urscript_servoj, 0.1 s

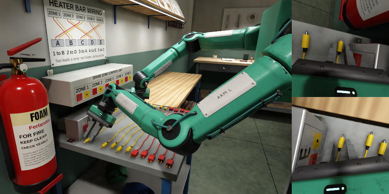R joints 86 18 -124 68 -109 70 -51, 732 -233 19, 23 -44 -87, -92 -39 -5, 30. L joints 44 14 -43 69 1 -94 122, 746 243 24, 33 49 -81, 93 -4 36, 19. Torso joints 677. Base. Camera 272 812 424, 35 -89 -30, -93 -38 3
servoj([1.5096, 0.3153, -2.1560, 1.1852, -1.9047, 1.2298, -0.8867]) # right
rq_move(185) # right
servoj([0.7728, 0.2357, -0.7451, 1.2038, 0.0129, -1.6490, 2.1291]) # left
rq_move(211) # left
set_torso([0.677])
set_base([0.000, 0.000, 0.0000])

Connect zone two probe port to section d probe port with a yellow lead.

servoj([1.5084, 0.3151, -2.1568, 1.1849, -1.9067, 1.2276, -0.8850]) # right
servoj([0.7722, 0.2350, -0.7448, 1.2000, 0.0123, -1.6444, 2.1294]) # left
set_base([0.000, 0.000, 0.0001])
